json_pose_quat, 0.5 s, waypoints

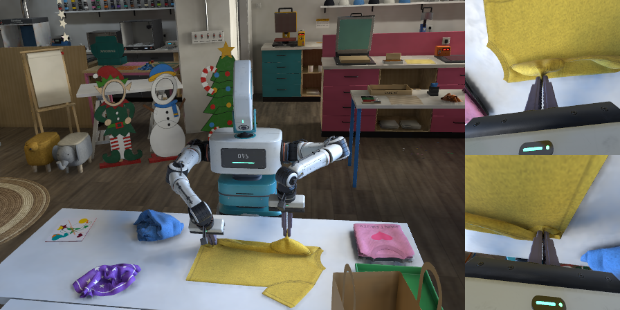R 465 -85 786, -57 0 -82, 0 -100 0, 4. L 480 213 854, -19 1 -98, -1 -100 0, 5. Base. Camera 1930 280 1725, -92 -17 -35, -17 99 -4
{"right": {"position": [0.465, -0.085, 0.786], "rotation": [0.002, -0.954, 0.001, 0.300], "gripper": 0.004}, "left": {"position": [0.480, 0.213, 0.854], "rotation": [0.002, -0.995, 0.003, 0.096], "gripper": 0.005}, "base": [0.000, 0.000, 0.000]}

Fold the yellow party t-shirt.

{"right": {"position": [0.464, -0.084, 0.785], "rotation": [0.002, -0.954, 0.001, 0.299], "gripper": 0.000}, "left": {"position": [0.419, 0.212, 0.864], "rotation": [0.002, -0.999, 0.003, 0.051], "gripper": 0.006}}
